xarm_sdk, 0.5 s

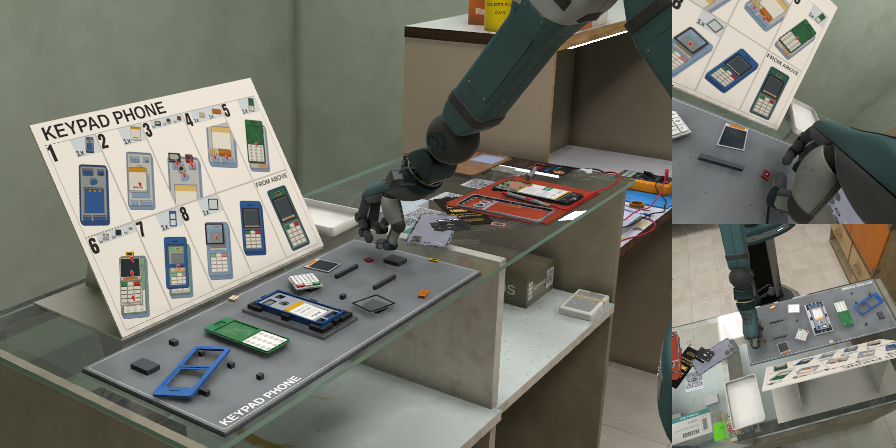R 619 -181 25, 12 11 -99, 85 -52 5, 6, tips 18 32 106, 18 63 108, 6 44 74. Camera 74 1033 534, 43 -84 -33, -89 -45 -1
arm.set_servo_cartesian([619.1, -180.9, 24.9, 177.2, -9.1, 59.1])
arm.set_gripper_position(55)
arm.move_thumb(17.6, 31.8, 106.0)
arm.move_index(17.7, 62.6, 107.9)
arm.move_middle(6.1, 43.5, 74.1)

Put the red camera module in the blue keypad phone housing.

arm.set_servo_cartesian([622.4, -172.8, 16.1, 176.8, -10.9, 57.6])
arm.set_gripper_position(53)
arm.move_thumb(17.6, 31.6, 106.1)
arm.move_index(17.4, 62.6, 107.8)
arm.move_middle(5.7, 43.8, 73.6)
